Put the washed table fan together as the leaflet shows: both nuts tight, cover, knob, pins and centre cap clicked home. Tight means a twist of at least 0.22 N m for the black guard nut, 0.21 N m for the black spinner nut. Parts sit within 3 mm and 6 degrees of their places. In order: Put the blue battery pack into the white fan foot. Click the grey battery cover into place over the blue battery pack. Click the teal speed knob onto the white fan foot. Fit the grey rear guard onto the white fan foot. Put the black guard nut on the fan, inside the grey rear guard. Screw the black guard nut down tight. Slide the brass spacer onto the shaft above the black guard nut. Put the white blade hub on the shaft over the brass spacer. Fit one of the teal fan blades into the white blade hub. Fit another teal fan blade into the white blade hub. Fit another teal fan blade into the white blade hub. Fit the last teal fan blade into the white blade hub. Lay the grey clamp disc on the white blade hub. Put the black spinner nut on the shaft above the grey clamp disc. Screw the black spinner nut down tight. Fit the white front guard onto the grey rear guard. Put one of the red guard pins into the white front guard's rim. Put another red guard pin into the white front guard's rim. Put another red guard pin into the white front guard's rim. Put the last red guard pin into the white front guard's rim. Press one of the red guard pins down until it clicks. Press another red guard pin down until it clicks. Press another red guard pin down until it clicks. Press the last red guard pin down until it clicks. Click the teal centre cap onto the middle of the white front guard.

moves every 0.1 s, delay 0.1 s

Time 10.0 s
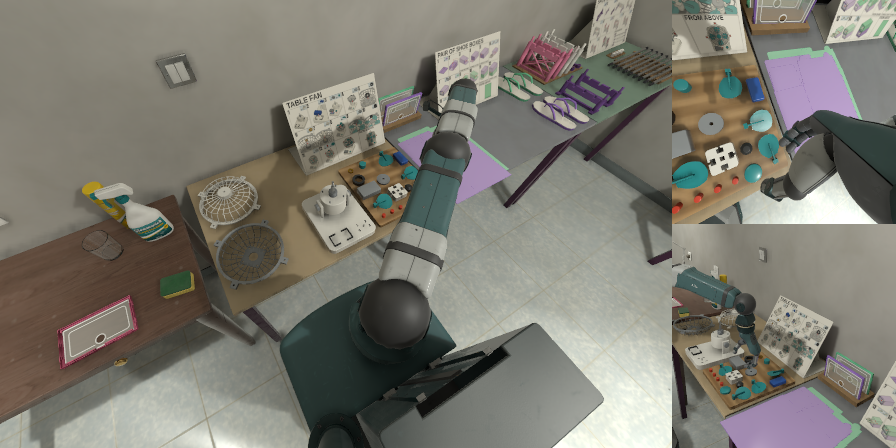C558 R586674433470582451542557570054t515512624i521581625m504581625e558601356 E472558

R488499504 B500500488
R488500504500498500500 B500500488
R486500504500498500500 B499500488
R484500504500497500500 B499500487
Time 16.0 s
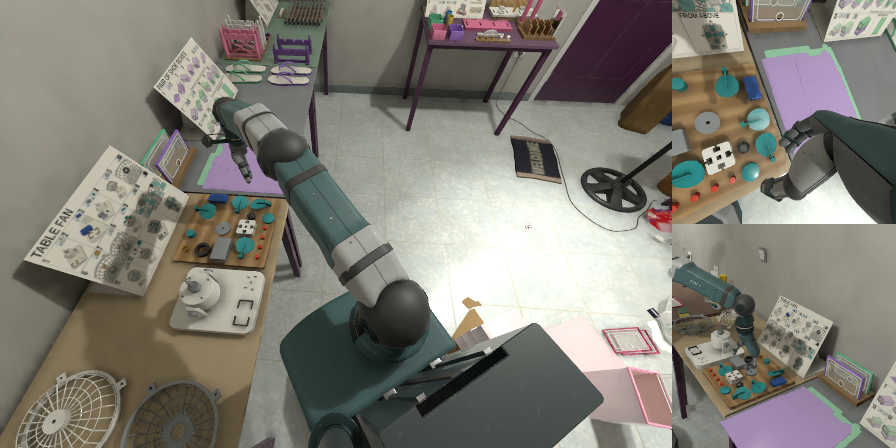C558 R423674406523582448465557574054t515512624i521581625m504581625e475591345 E472558

R476500480500495500500 B500500476
R476500480500495500500 B500500476
R477500480500495500500 B500500476
R478500480500495500500 B499500476
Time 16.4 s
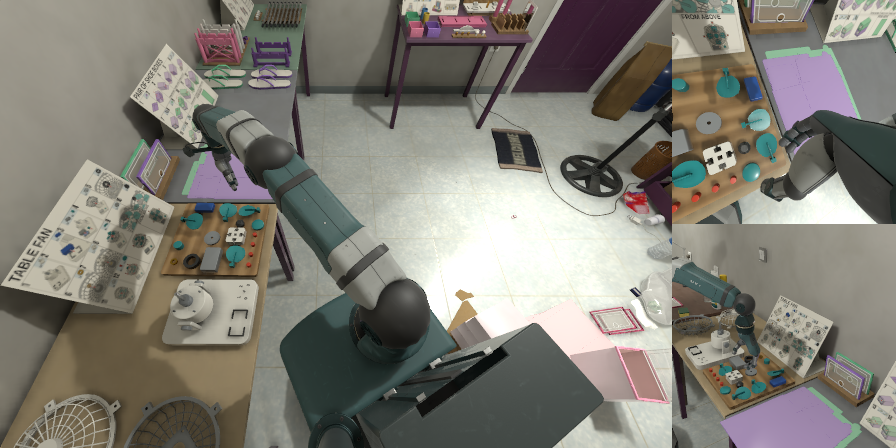C558 R413674397527582449460557571054t515512624i521581625m504581625e470591340 E472558

R478500479500495500500 B500500476
R479500478500495500500 B500500477
R479500479500496500500 B500500478
R479500479500496500500 B500500478
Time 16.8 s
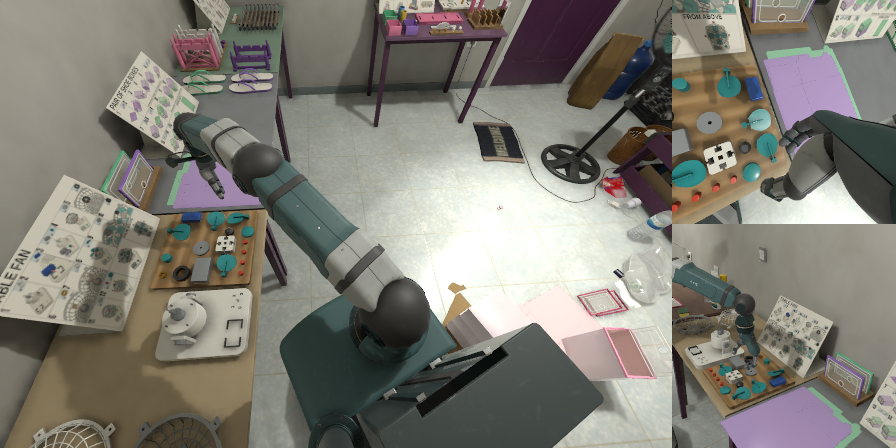C558 R405674390531582451455557569054t515512624i521581625m504581625e466592337 E472558

R480500479500495500500 B500500477
R482500480500495500500 B500500478
R482499479500496500500 B499500478
R482499478500496500500 B499500479
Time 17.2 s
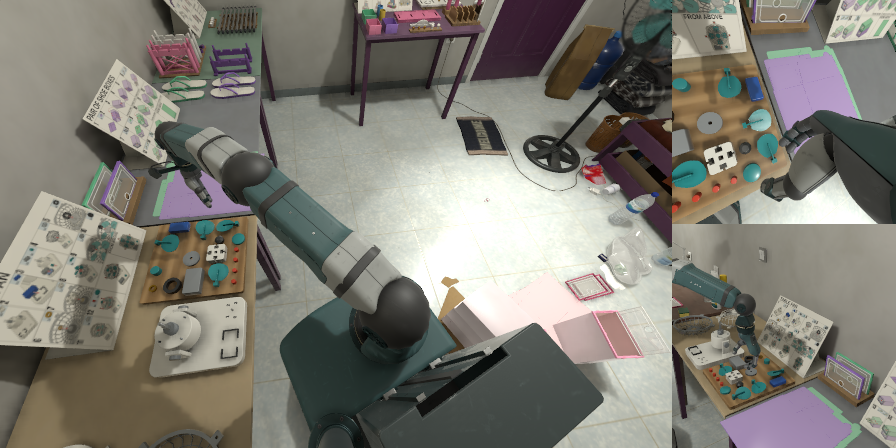C558 R396674380534582454450558565054t515512624i521581625m504581625e461593332 E472558

R483500478500496500500 B500500479
R483500478500496500500 B500500480
R484501479500496500500 B500500480
R485500479500495500500 B500500481
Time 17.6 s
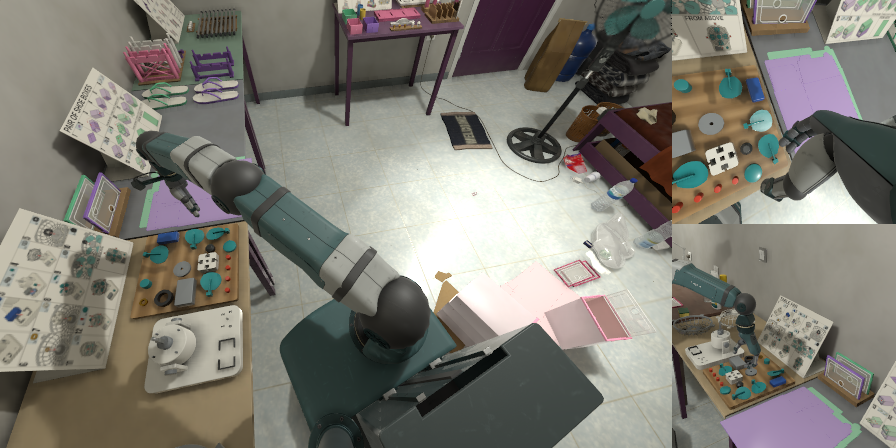C558 R388674370537582456446558562054t515512624i521581625m504581625e457593327 E472558

R486499480500496500500 B500500481
R486500480500496500500 B500500482
R487500480500496500500 B500500482
R487500480500496500500 B500500482
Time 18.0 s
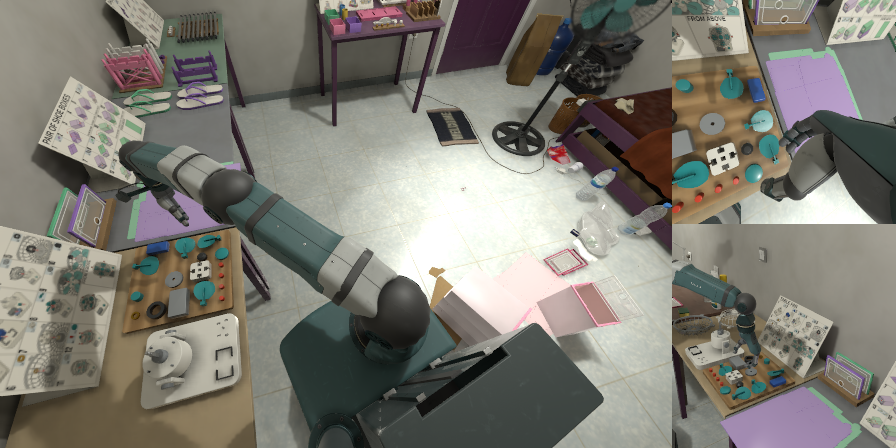C558 R382674362540582458442558558054t515512624i521581625m504581625e454594323 E472558

R488500481500497500500 B500500482
R489500481500497500500 B500500483
R489500481500497500500 B500500484
R489500481500496500500 B500500485
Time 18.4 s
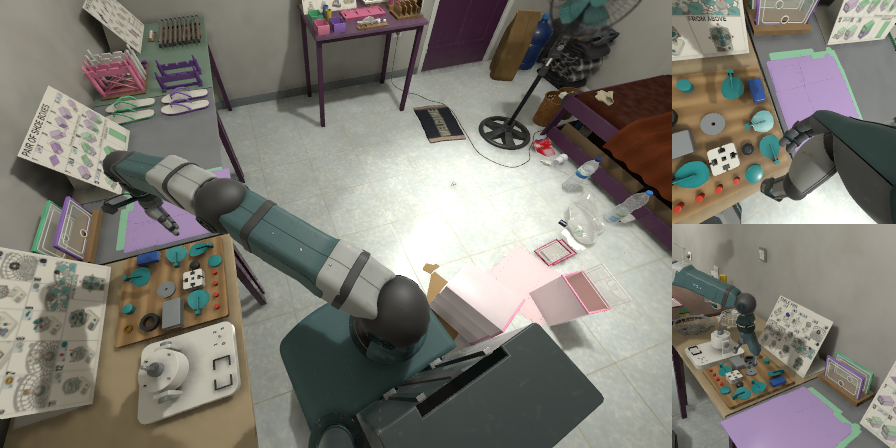C558 R377674354542582460440558555054t515512624i521581625m504581625e451596319 E472558

R490500482500497500500 B500500485
R491500482500497500500 B500500485
R492499483500497500500 B500500486
R492499484500497500500 B499500487
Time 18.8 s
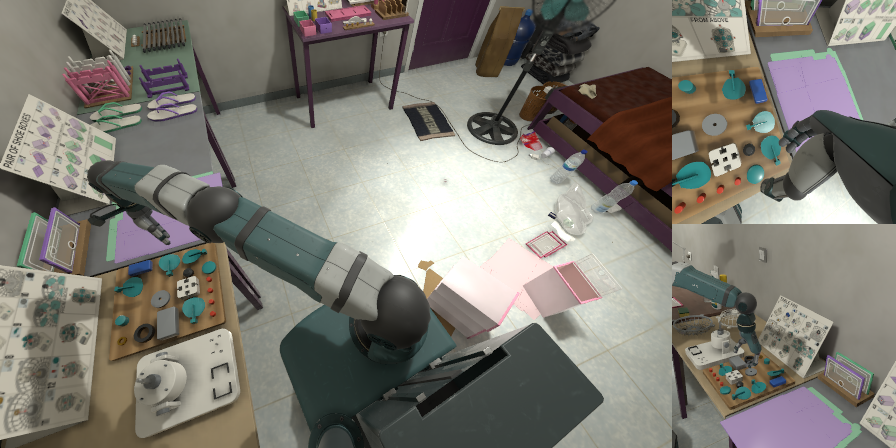C558 R373674346544582463437558552054t515512624i521581625m504581625e449597315 E472558

R492500484500497500500 B499500487
R493500484500497500500 B500500487
R493500485 B500500488
R493500486500498500500 B500500489
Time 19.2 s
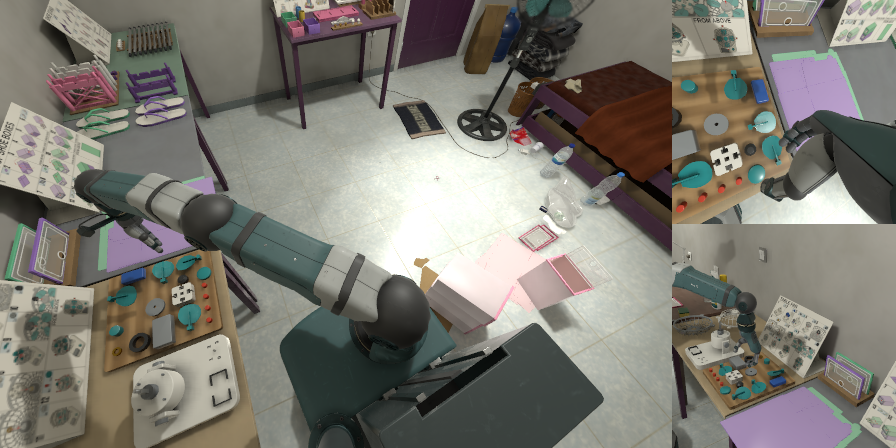C558 R370674339545582465435558549054t515512624i521581625m504581625e447598312 E472558

R494499486500497500500 B500500489
R494499487500497500500 B500500490
R495501488500498500500 B500500491
R495501487500498500500 B500500491
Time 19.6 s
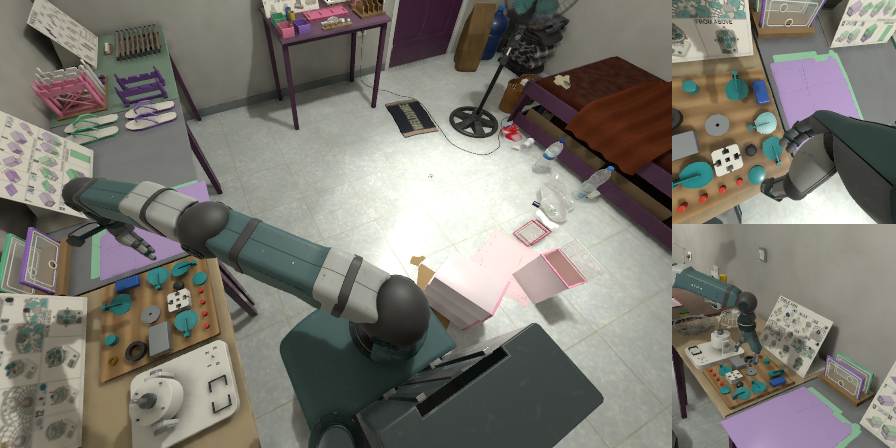C558 R367674334547582466433558547054t515512624i521581625m504581625e446599309 E472558

R496500488 B500500491
R496500490500498500500 B500500492
R496499491 B500500493
R497500490500498500500 B500500494
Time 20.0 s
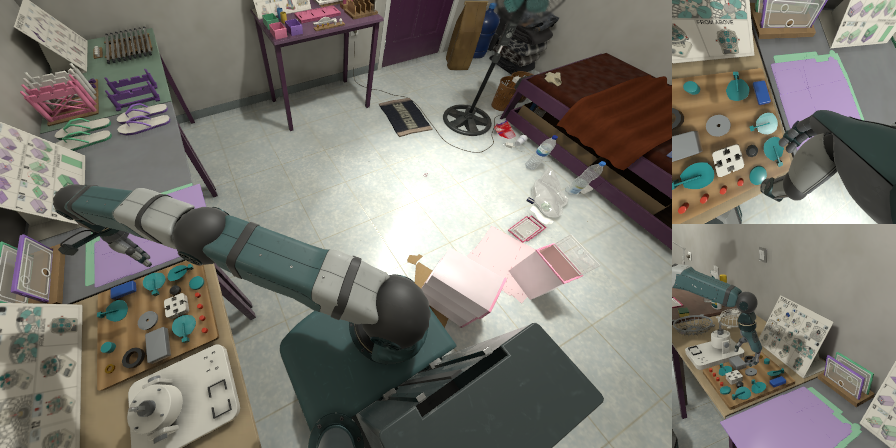C558 R365674329548582468432558545054t515512624i521581625m504581625e445600307 E472558

R497499491 B500500494
R497499492500499500500 B500500495
R498500494500499500500 B500500495
R498500494 B500500496
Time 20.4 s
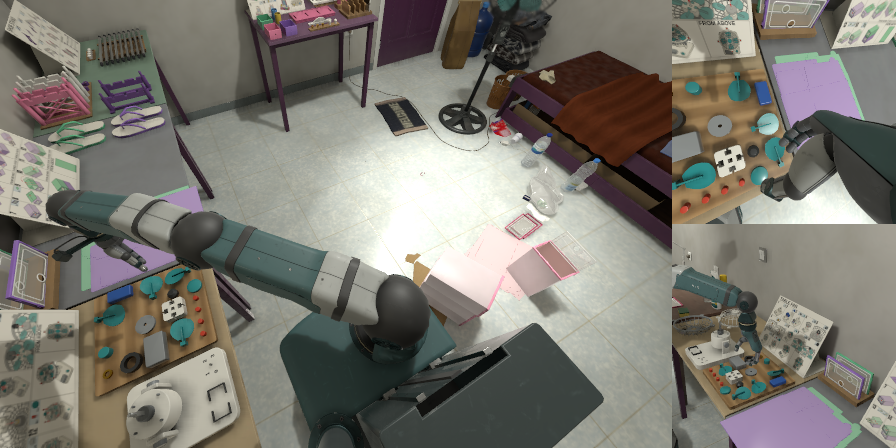C558 R364674325548582468431558544054t515512624i521581625m504581625e444600305 E472558

R498500494500499500500 B500500497
R498500495 B500500498
R499500496500499500500 B500500498
R500500497
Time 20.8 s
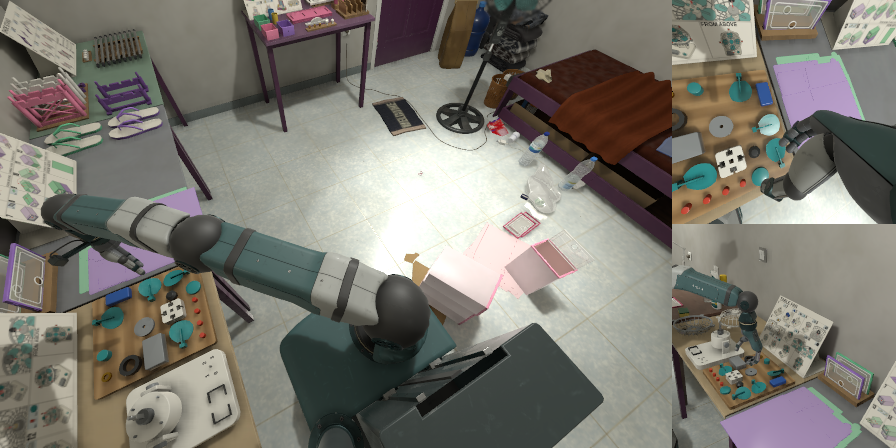C558 R363674323549582469430558543054t515512624i521581625m504581625e444601304 E472558

R499500497
hold
R499500498500499500500
hold
